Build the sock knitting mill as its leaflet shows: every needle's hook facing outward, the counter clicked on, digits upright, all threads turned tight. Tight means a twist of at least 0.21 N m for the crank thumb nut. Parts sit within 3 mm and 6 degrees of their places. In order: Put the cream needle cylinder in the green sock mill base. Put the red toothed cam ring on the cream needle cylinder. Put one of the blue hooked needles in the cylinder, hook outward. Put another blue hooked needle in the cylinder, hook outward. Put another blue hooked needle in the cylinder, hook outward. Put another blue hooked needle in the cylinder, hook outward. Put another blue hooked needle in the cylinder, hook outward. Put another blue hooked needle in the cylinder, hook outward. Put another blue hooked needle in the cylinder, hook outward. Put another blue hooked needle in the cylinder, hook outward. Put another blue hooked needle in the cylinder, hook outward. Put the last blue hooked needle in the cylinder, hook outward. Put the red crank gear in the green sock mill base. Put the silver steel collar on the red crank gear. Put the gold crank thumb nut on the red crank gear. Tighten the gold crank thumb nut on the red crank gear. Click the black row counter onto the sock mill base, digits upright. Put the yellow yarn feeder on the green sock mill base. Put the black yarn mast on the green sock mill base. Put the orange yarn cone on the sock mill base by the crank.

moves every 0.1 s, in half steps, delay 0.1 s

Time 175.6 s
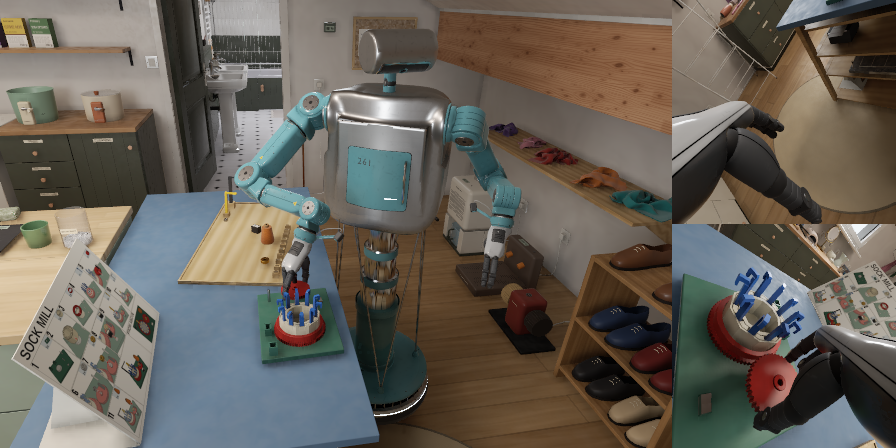C527 R475682503496600503444501417050t515502625i515591626m507545563e438629574 L615677522502599515529485594096t515512623i521394624m504394625e636633607

R500510500
R500512500
R500500500t502516501i501486501
hold
hold
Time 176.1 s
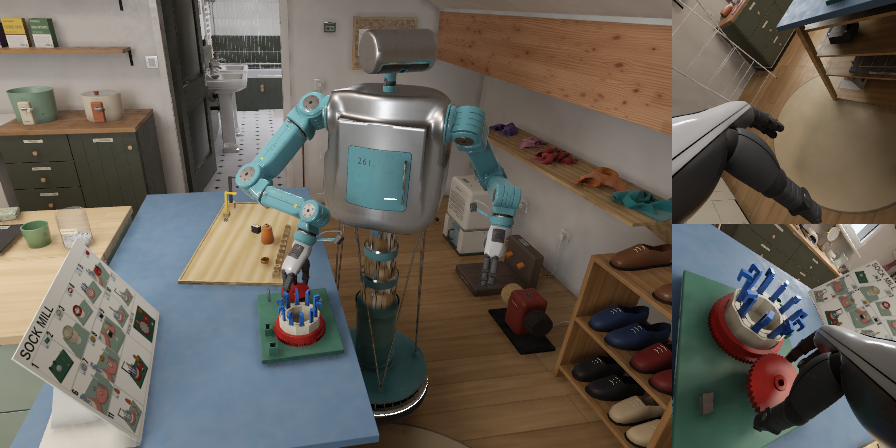C527 R475682503496600503444501417050t515503625i515591626m507545563e438629574 L615677522502599515529485594096t515512623i521394624m504394625e636633607

Rt501517500i501483500
hold
hold
R500494500
R500490500
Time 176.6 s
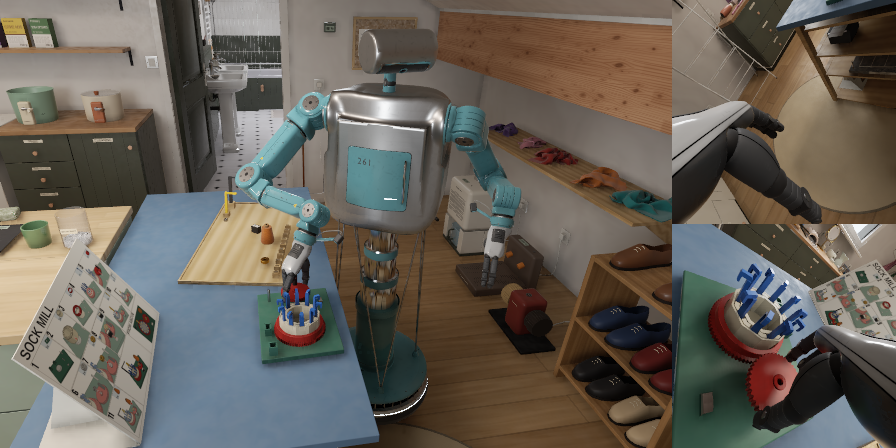C527 R475682503496600503444501417050t516503625i515591626m507545563e438629574 L615677522502599515529485594096t515512623i521394624m504394625e636633607

R500490500
hold
hold
hold
R498502499
R497504498503498500500
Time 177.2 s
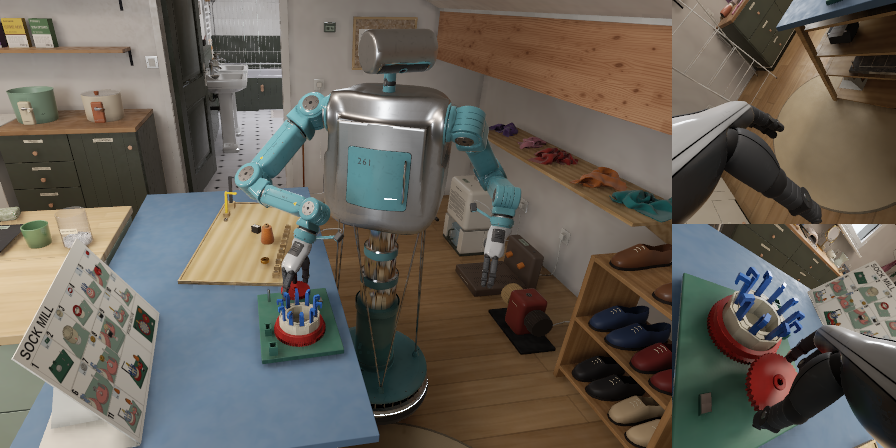C527 R474681503496600503444501417050t516503625i515591626m507545563e437629574 L615677522502599515529485594096t515512623i521394624m504394625e636633607

R497506498
R498508499
R500510500
R500512500
R500512500
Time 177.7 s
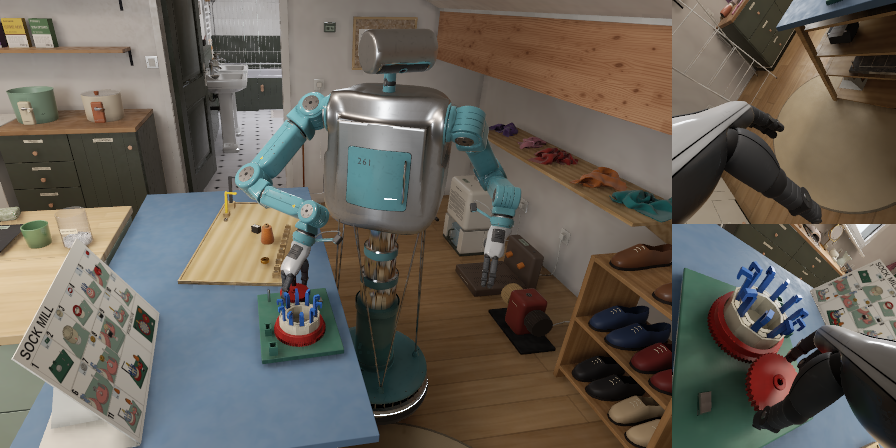C527 R474684502496600504445502417050t516503625i515591626m507545563e438629574 L615677522502599515529485594096t515512623i521394624m504394625e636633607

R500512500
R500510500
R500510500
R499512502
R499512502
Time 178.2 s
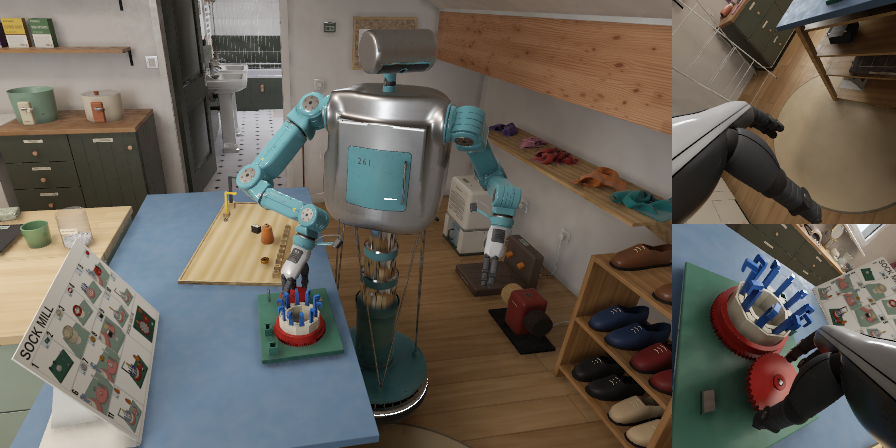C527 R474686502496600504445502417050t516503625i515591626m507545563e438630574 L615677522502599515529485594096t515512623i521394624m504394625e636633607

R500512500
R500510500
R500510500
R500512500
R500512500
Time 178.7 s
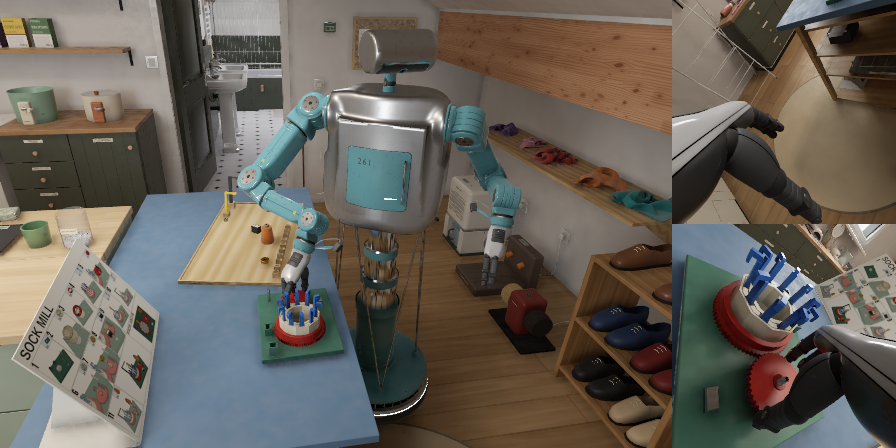C527 R474689502496600504445502417050t516503625i515591626m507545563e439631575 L615677522502599515529485594096t515512623i521394624m504394625e636633607

R500510500
R500510500
R500510500
R500500500t499518500
hold
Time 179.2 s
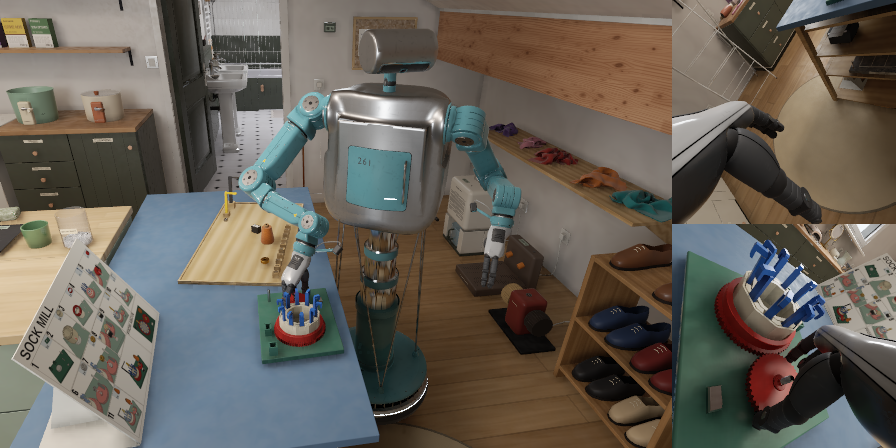C527 R474691502496600504445501417050t515503625i515591626m507545563e440632575 L615677522502599515529485594096t515512623i521394624m504394625e636633607

hold
hold
hold
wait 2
R500502500501498498500
R500504500501494498500
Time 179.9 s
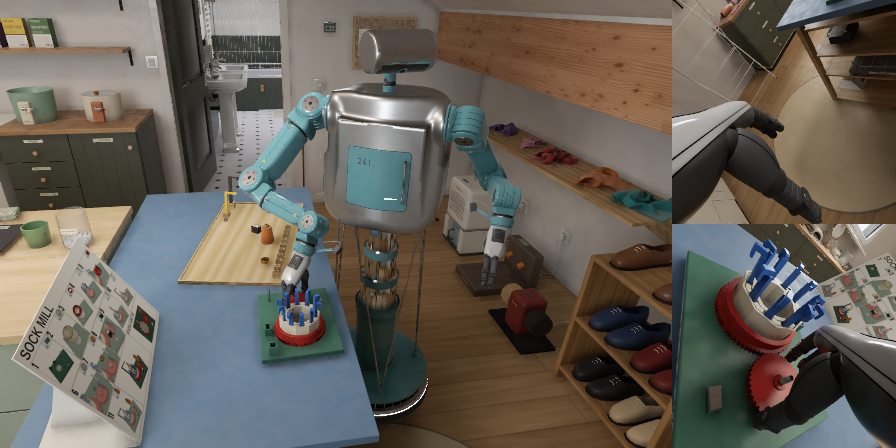C527 R474691502497600504445502416050t515503625i515591626m507545563e440632575 L615677522502599515529485594096t515512623i521394624m504394625e636633607

R499506502502492501500
R499506502502494501500
hold
R500506500501502498500
R500506500501506498500
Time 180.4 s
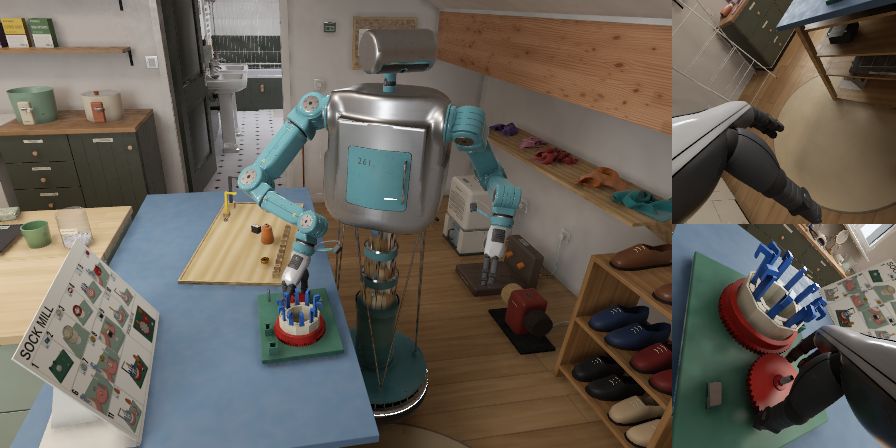C527 R474691502496600504448501414050t515502625i515591626m507545563e439632575 L615677522502599515529486594096t515512623i521394624m504394625e636633607

R499504502503508500500
R499506502503508500500
R499506502501508498500t501517500
R499506502501508498500
R499506502503506500500
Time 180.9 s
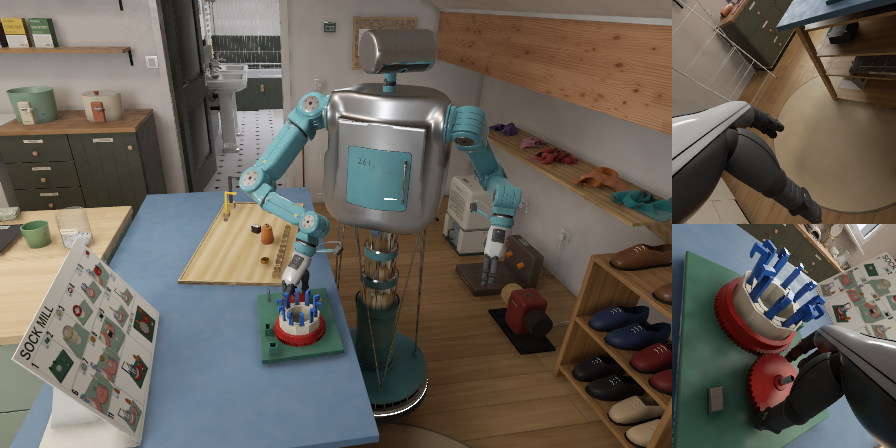C527 R474691502497600504442501418050t514503625i516591626m507545563e441633575 L615677522502599515529486594096t515512623i521394624m504394625e636633607

R499506502503502500500
R497506500503498500500
R497506500503494500500t503517500
R499506502503494500500
hold
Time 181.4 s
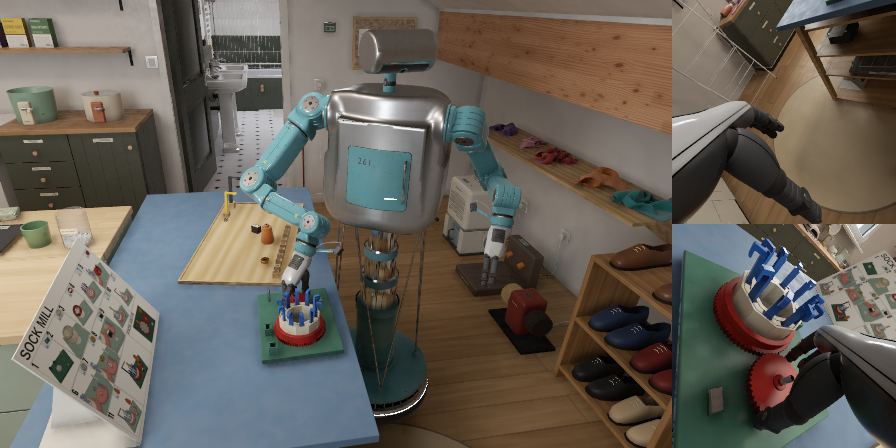C527 R474691502496600504444501417050t515503625i515591626m507545563e440632575 L615677522502599515529486594096t515512623i521394624m504394625e636633607

R499504502
hold
hold
R500500500t500508501i500491501
Rt499500500i499500500
Rt500499500i500501500
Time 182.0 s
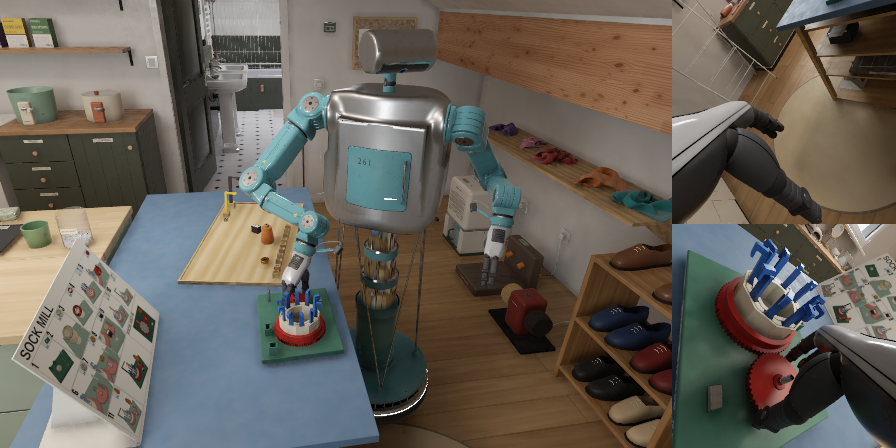C527 R474691502496600504445501417052t516502625i515592626m507545563e440632575 L615677522502599515529485594096t515512623i521394624m504394625e636633607

Rt500499500i500502500
Rt500498500i500502500
Rt500498500i500502500
Rt500491499i501509498m500499504
Rt500490499i501511498m500498507
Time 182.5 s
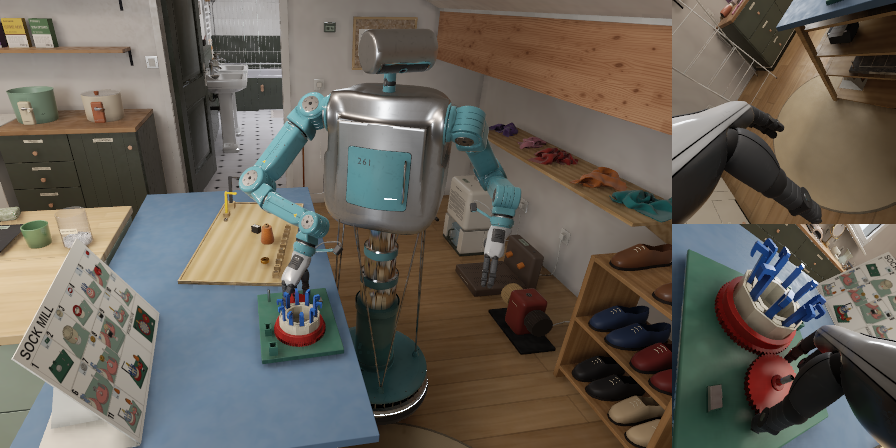C527 R474691502496600505445502417058t516497625i515597625m507544563e440632575 L615677522502599515529485594096t515512623i521394624m504394625e636633607

Rt499491498m500498507
R500498500i500503499m500500506
R500484500m500501505
R498470499
R500466500
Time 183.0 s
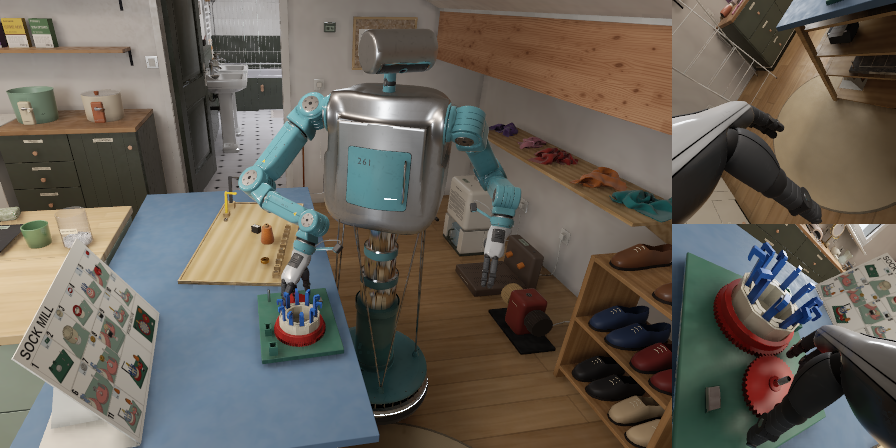C527 R474687502496600505445502417071t515488623i516605624m507543573e439631575 L615677522502599515529485594096t515512623i521394624m504394625e636633607

R499470502
R500482500
R498494499
hold
hold
hold
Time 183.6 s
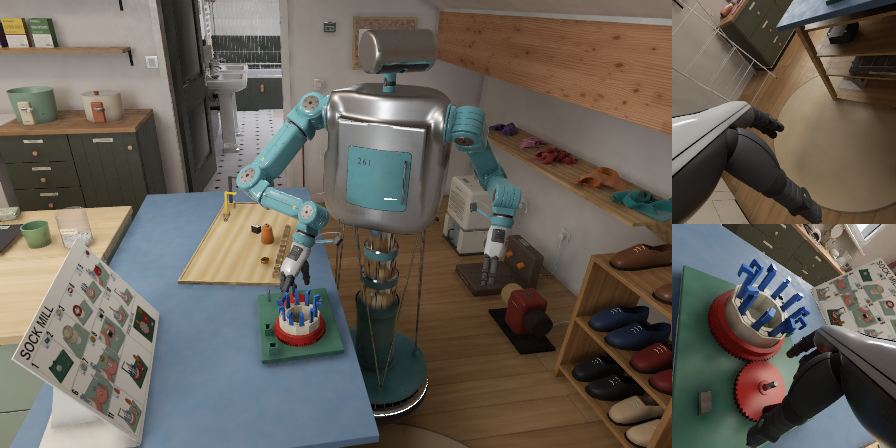C527 R474683502496600505445502417071t515488623i516605624m506544574e439630574 L615677522502599515529485594096t515512623i521394624m504394625e636633607

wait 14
R494484511500494500500t500510502i499489502
R485468526500490500500t500515501i499483499
R468464554498482499500t500515498i500484495
R453468580500472497500t500511494i500487488e420454582
R442476597500466497500t500510488i501488485e415436606
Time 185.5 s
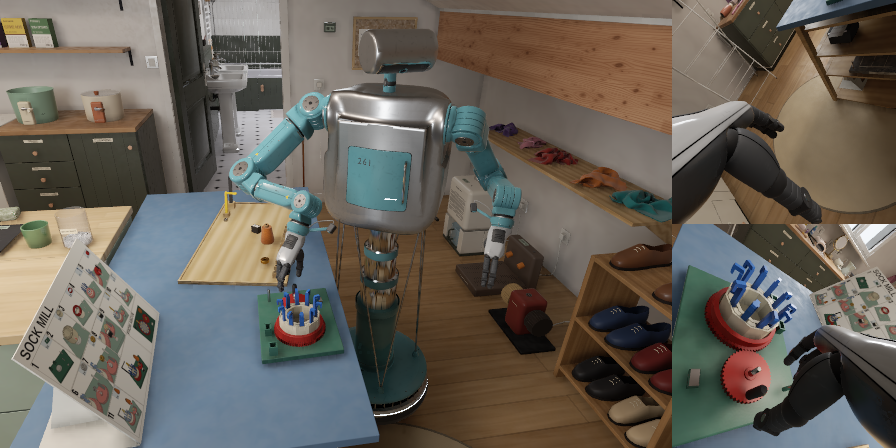C527 R466676515496600503459501409041t515507621i515582616m506544574e427624585 L615677522502599515529486594096t515512623i521394624m504394625e636633607

R438482602501462498500t501510485i501489489
R439488604501462498500t501510488i502490494
R438492606500462497500t501512493i501493498
R438494606500462497500t499501499i500498499
R438496606501462498500t500504499i501495499m500500498
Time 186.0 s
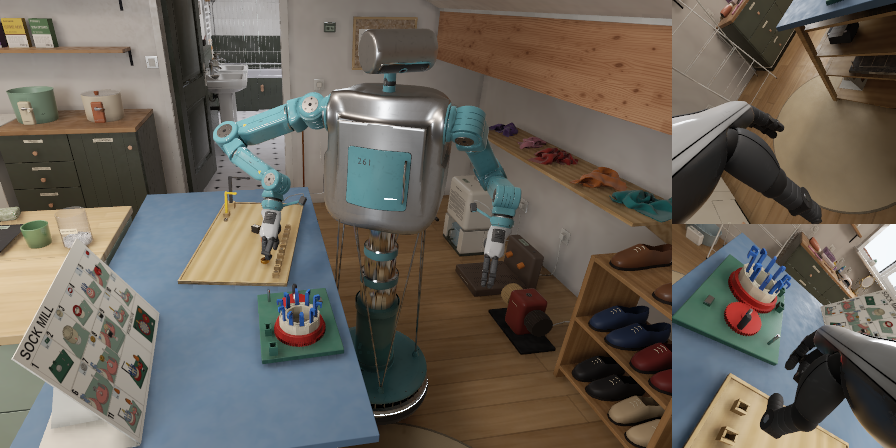C527 R449673544496600501494501400022t516520607i517571607m506544574e412600619 L615677522502599515529486594096t515512623i521394624m504394625e636633607

R438500606501462498500i500499500m500500501
R438502606500462497500t501504499
R438504606501462496500t501503500
R439504604501462496500t500502499i500497499m500500499
R437506603500464497500t500501500i500500501m499500500
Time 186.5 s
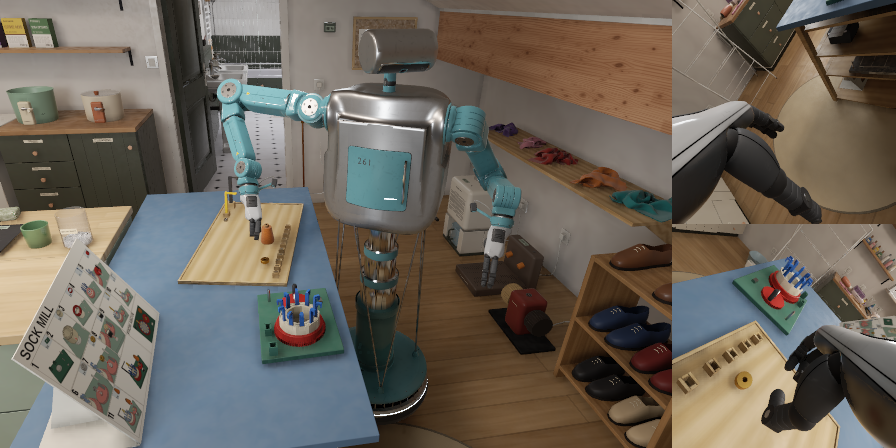C527 R433674572498600500529501404016t517524606i517568607m506543574e415571637 L615677522502599515529486594096t515512623i521394624m504394625e636633607

R437506603498464499500t500502500i500498500m500500499
R439508604501462498500t500500501i500501501m500500501
R439510604502462497500i500501500
R440514603502462497500
R439516604501462498500
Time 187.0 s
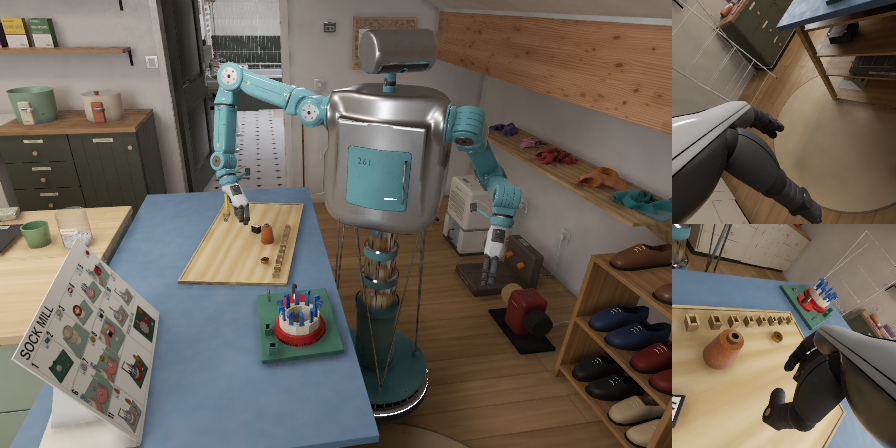C527 R418676597499600500557500418016t517525607i517569608m506543575e416561633 L615677522502599515529485594096t515512623i521394624m504394625e636633607

R440518606501462498500
R442520604501462498500
R441524601503464500500
R442528600503464500500
R446534595503466500500
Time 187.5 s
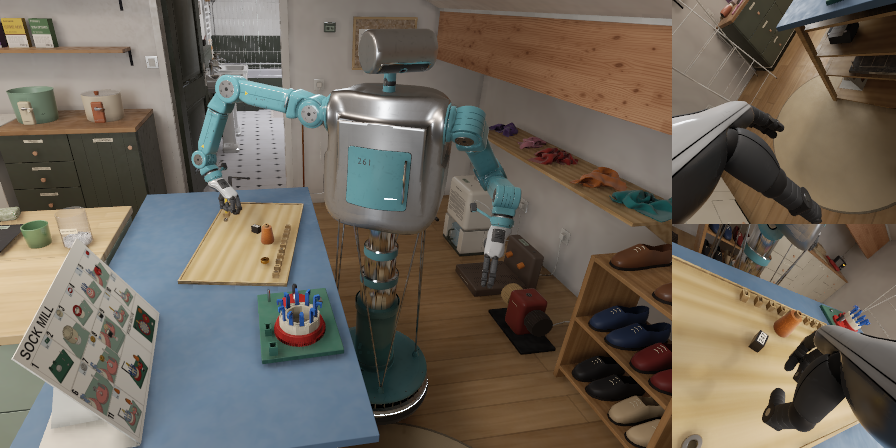C527 R400682627500600500583500445017t517524607i517569608m506543575e414572633 L615677522502599515529485594096t515512623i521394624m504394625e636633607

R450538583501470498500
R466540557503480500500
R481538531502488501500
R493524512
hold
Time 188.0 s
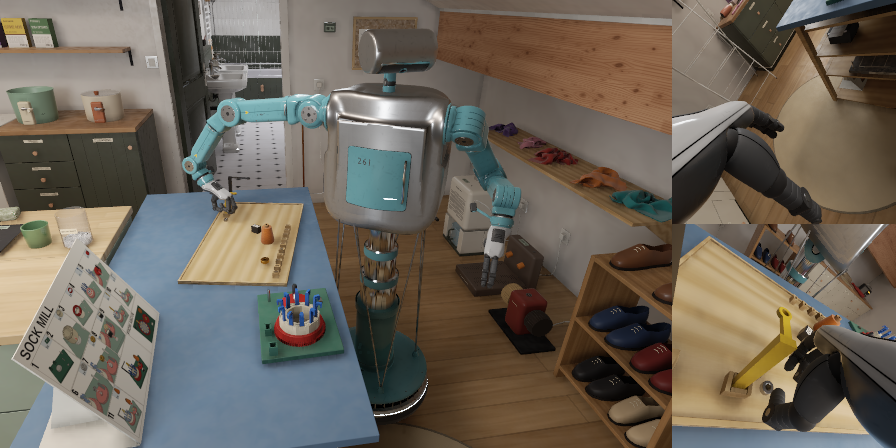C527 R394690638501600501590500457017t517524607i517569608m506543575e414590634 L615677522502599515529485594096t515512623i521394624m504394625e636633607

hold
hold
R500514497
R499526494499500502500
R501532496
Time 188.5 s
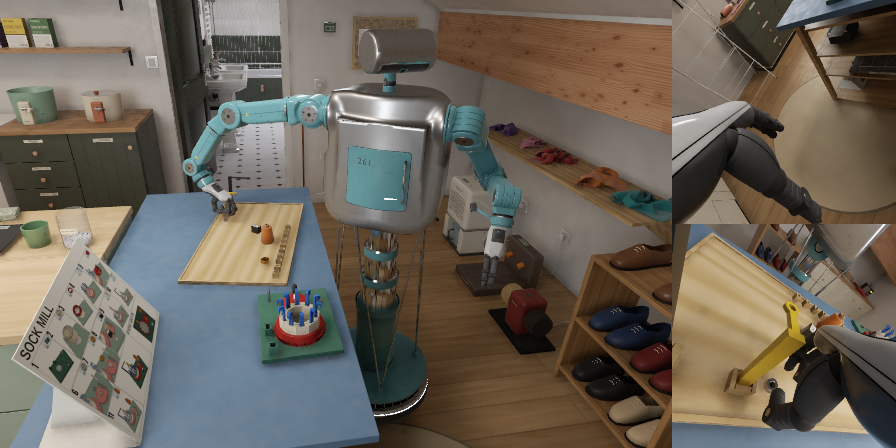C527 R394693638500600501590500457017t517524607i517569608m506543575e414592634 L615677522502599515529485594096t515512623i521394624m504394625e636633607

R501528498
R501516498
hold
R500500500
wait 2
R500506500
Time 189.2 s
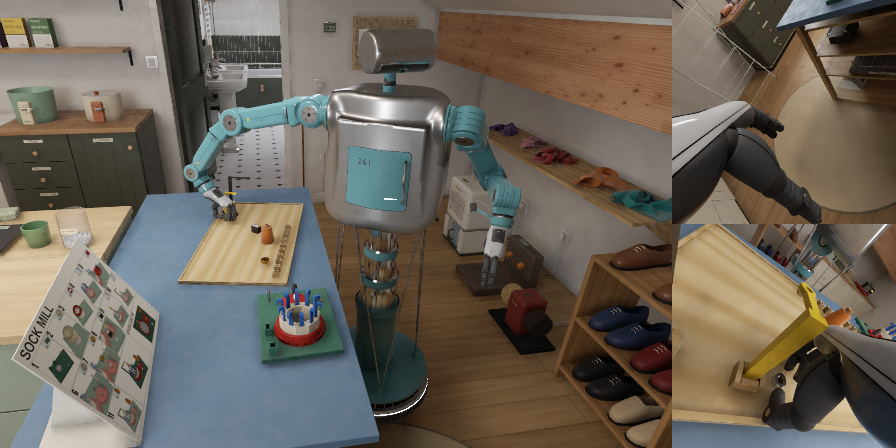C527 R394697638500600500590500457017t517524607i517569608m506543575e415596633 L615677522502599515529485594096t515512623i521394624m504394625e636633607

R500510500
R500512500
R500508500
R500500500
hold
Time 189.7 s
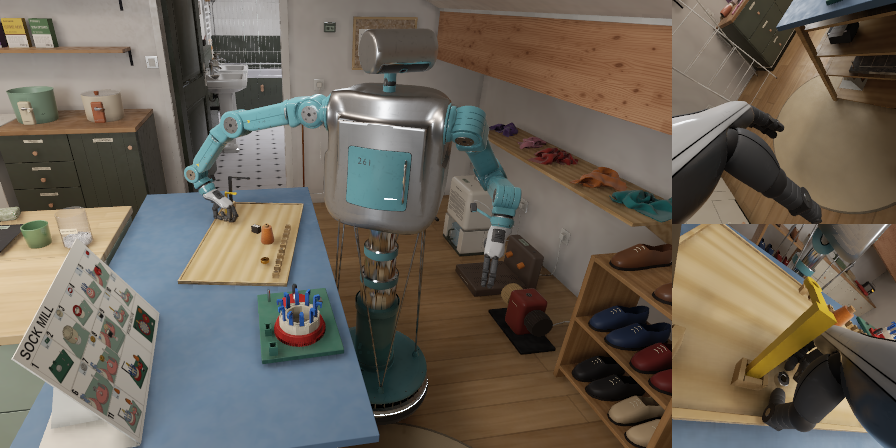C527 R394698638500600501590501457017t517524607i517569607m506543575e415598633 L615677522502599515529485594096t515512623i521394624m504394625e636633607

Rt501500499
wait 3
Rt500501500i500499500
Rt500505500i500495500
hold
Ri500495500
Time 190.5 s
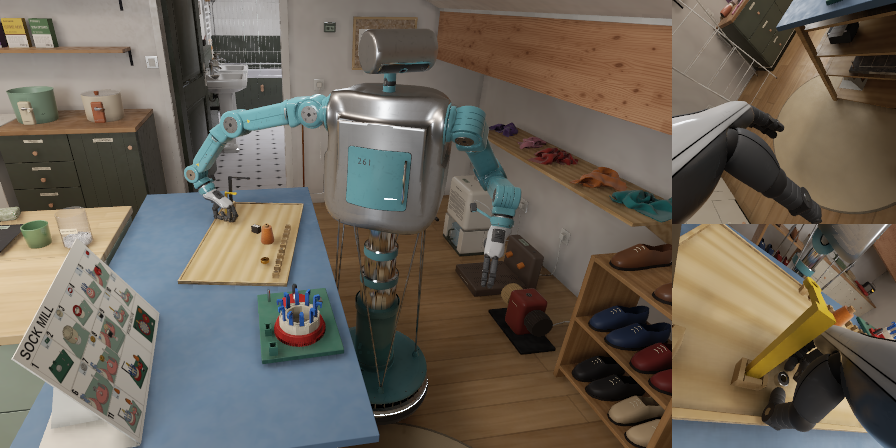C527 R394698638500600501590500457013t517527606i517566608m506543575e415598633 L615677522502599515529485594096t515512623i521394624m504394625e636633607

R500502500t500502500i500495500
Rt500502500i500495500
Rt500502500i500495500
Rt500503500i500495500
Rt500499500i500499500
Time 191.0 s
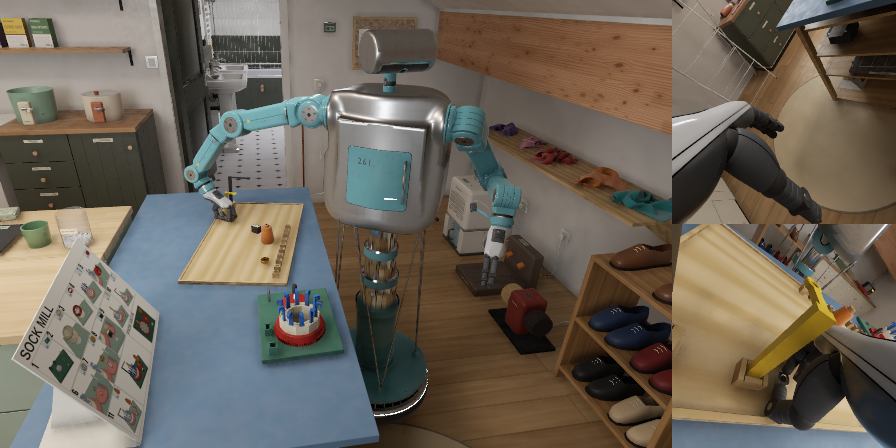C527 R394698638500600500590500457006t517530606i518560608m506543575e415598633 L615677522502599515529485594096t515512623i521394624m504394625e636633607

Rt500501499i500498498m500500498
Rt501503498i501497497m500500497
Ri501497498m500500497
Rt501503499i501496499m500500497
Rm500500497
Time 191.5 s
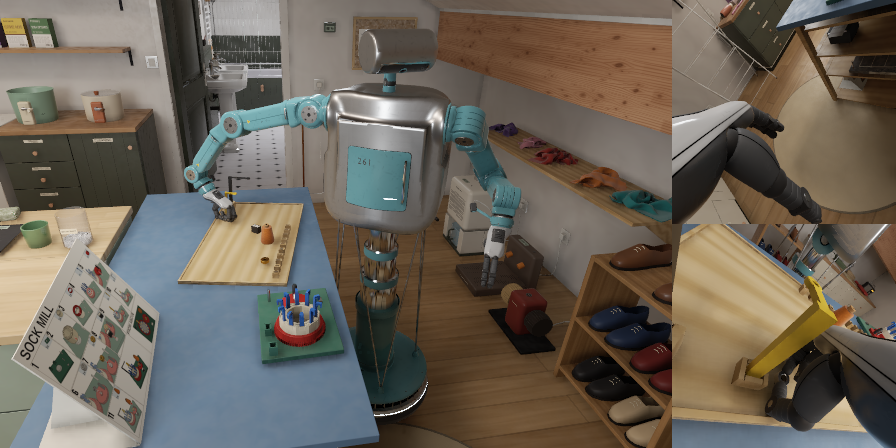C527 R394698638500600500590500457005t518532606i519560607m506544571e415599633 L615677522502599515529485594096t515512623i521394624m504394625e636633607

Rt499502499m500500497
Rm500500497
hold
R500500500m500500497
R500492500
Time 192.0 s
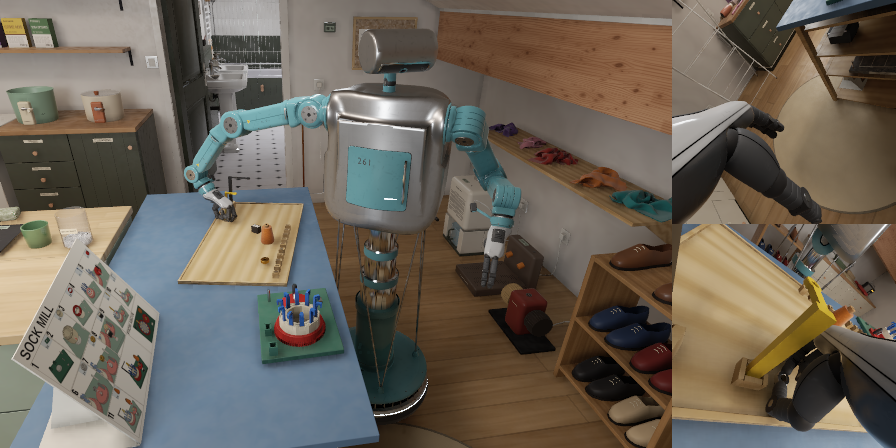C527 R394698638500600500590500457005t518532606i519560608m506544567e415598633 L615677522502599515529485594096t515512623i521394624m504394625e636633607

R500480500t500502499m500500497
R500472500
R500472500
R500482500m500501498
hold
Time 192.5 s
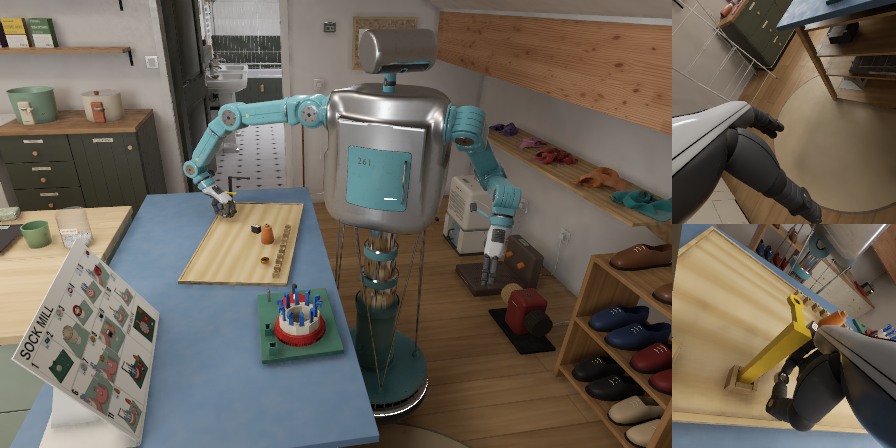C527 R394692638500600500590500457005t518532606i519560608m506544564e414591634 L615677522502599515529485594096t515512623i521394624m504394625e636633607

hold
hold
R506484489500504500500
R514468475500508500500
R529458449500518500500
R543458425500526500500
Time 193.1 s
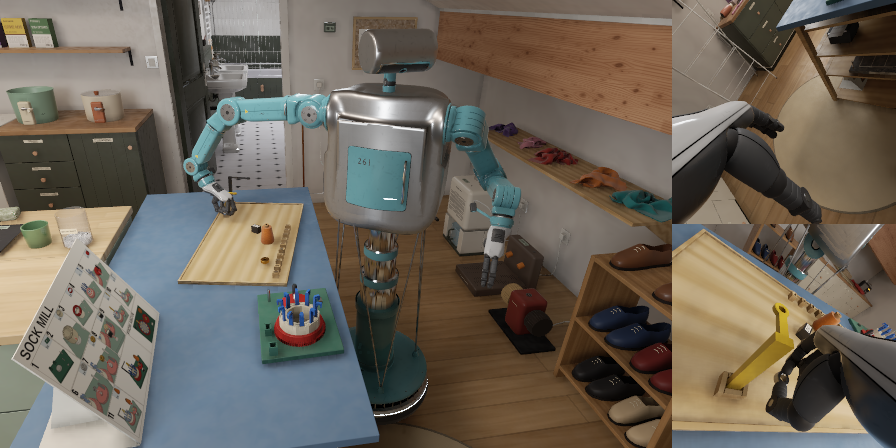C527 R396688634500600501588501453005t518532606i519560608m506545563e413581634 L615677522502599515529485594096t515512623i521394624m504394625e636633607

R554464408498532499500
R559470399498534499500
R560474397498536499500
R560478397498536499500
R560482397498536499500
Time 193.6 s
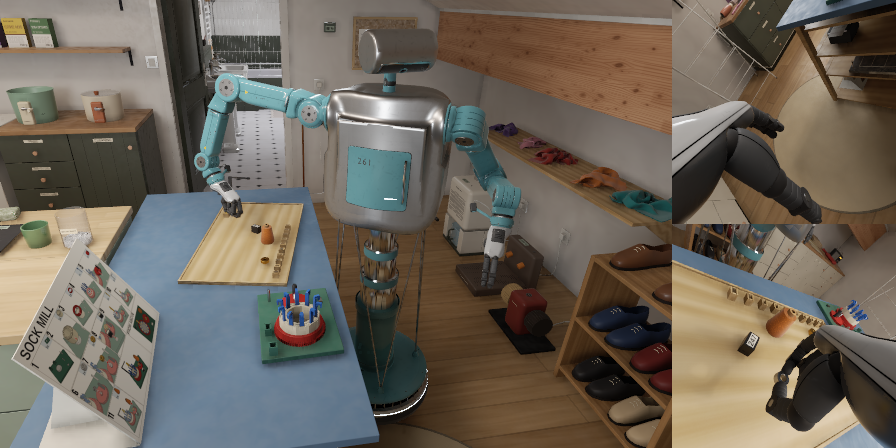C527 R411680609500600501570501428005t518532606i519560608m506545563e415565633 L615677522502599515529485594096t515512623i521394624m504394625e636633607

R560484397498536499500
R561486396498536499500
R561488396500536500500
R560490397500536500500
R560492397497536500500
